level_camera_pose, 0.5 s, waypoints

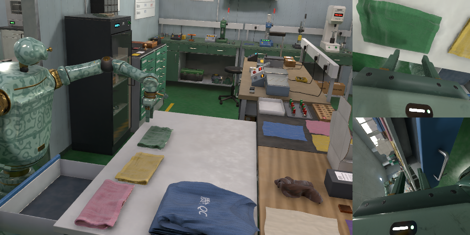R -707 776 1349, 93 30 20, -32 95 7, 33. L -118 658 1808, -2 100 -1, -21 -1 -98, 60. Base. Camera 1599, 2 34 94, 100 -5 0
R323694587593530520468595507033 L471665702498600499479499402060 B500500500

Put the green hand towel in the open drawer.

R362691571593530520468595507038 L476671707499600499479499402060
